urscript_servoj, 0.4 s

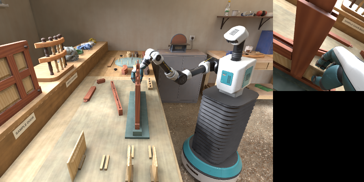R joints 82 8 62 0 -97 28, 723 -305 158, 10 23 -97, 87 -50 -3, 13, tips 15 31 125, 21 59 125, 4 58 126, -13 58 122, -28 54 109. Torso joints 211. Base. Camera 1279 566 598, -48 -76 -44, -85 53 1
servoj([1.4285, 0.1337, 1.0882, -0.0033, -1.6894, 0.4929])
rq_move(222)
set_thumb([0.015, 0.031, 0.125])
set_index([0.021, 0.059, 0.125])
set_middle([0.004, 0.058, 0.126])
set_ring([-0.013, 0.058, 0.122])
set_little([-0.028, 0.054, 0.109])
set_torso([0.211])
set_base([0.000, 0.000, 0.0000])

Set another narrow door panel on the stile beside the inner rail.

servoj([1.4256, 0.1336, 1.0900, -0.0032, -1.6912, 0.4934])
rq_move(176)
set_thumb([0.015, 0.024, 0.124])
set_index([0.021, 0.069, 0.125])
set_middle([0.004, 0.069, 0.126])
set_ring([-0.013, 0.069, 0.122])
set_little([-0.028, 0.068, 0.109])
set_base([0.000, 0.000, 0.0001])
